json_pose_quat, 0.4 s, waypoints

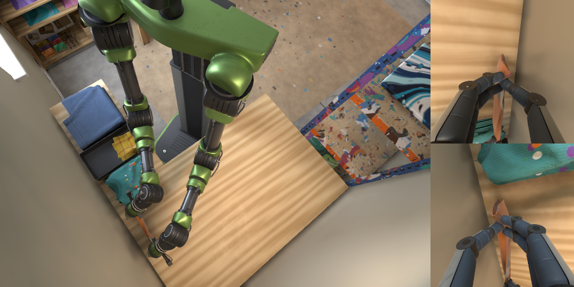R 581 95 135, 19 -8 -98, -89 41 -21, 0, tips 0 -7 146, 12 6 147, -12 6 147. L 659 264 135, 19 -8 -98, 89 -41 21, 0, tips 0 5 146, 12 -5 146, -12 -5 147. Base. Camera 484 355 1399, -29 -9 -95, -52 85 7
{"right": {"position": [0.581, 0.095, 0.135], "rotation": [0.058, -0.535, 0.838, -0.087], "gripper": 0.000, "thumb": [0.000, -0.007, 0.146], "index": [0.012, 0.006, 0.147], "middle": [-0.012, 0.006, 0.147]}, "left": {"position": [0.659, 0.264, 0.135], "rotation": [0.087, 0.836, 0.538, 0.059], "gripper": 0.000, "thumb": [0.000, 0.005, 0.146], "index": [0.012, -0.005, 0.146], "middle": [-0.012, -0.005, 0.147]}, "base": [0.000, 0.000, 0.000]}

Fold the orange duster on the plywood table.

{"right": {"position": [0.567, 0.102, 0.114], "rotation": [0.089, -0.531, 0.832, -0.135], "gripper": 0.001, "thumb": [0.000, 0.021, 0.129], "index": [0.012, -0.015, 0.136], "middle": [-0.012, -0.016, 0.135]}, "left": {"position": [0.645, 0.270, 0.115], "rotation": [0.137, 0.830, 0.533, 0.088], "thumb": [0.000, -0.023, 0.128], "index": [0.012, 0.016, 0.135], "middle": [-0.012, 0.017, 0.135]}}
